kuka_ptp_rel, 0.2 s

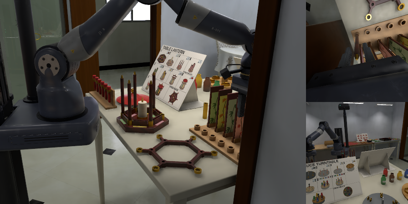R joints 16 58 53 0 69 -33, 633 -162 166, 0 0 -100, -31 95 0, 34. Torso joints 541. Base. Camera 216 -892 483, 16 93 -33, 99 -16 1

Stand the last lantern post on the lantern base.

PTP_REL {A1 -0.05, A2 0.08, A3 -0.10, A4 -0.03, A5 0.14, A6 0.05}
GRIP(7.0)
